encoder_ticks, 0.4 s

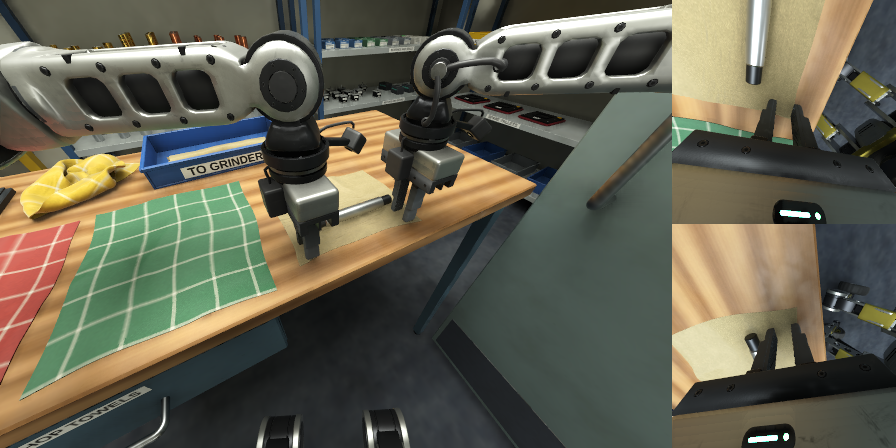R joints 118 37 -109 105 -69 83 -51, 422 -138 871, 0 1 -100, -91 -41 -1, 21. L joints 103 22 -87 110 105 -93 23, 349 27 872, -1 0 -100, -91 -41 1, 22. Torso joints 242. Base. Head -3 43. Camera 123 -4 1120, 73 -4 -68, -5 -100 0
3392,2466,803,3238,1265,2989,1463,21,3223,2294,1055,3300,3238,990,2313,22,242,0,0,2048,2016,2537

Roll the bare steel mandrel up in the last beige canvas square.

3386,2465,800,3236,1261,2987,1462,21,3218,2297,1051,3310,3227,996,2313,22,242,0,0,2048,2017,2537
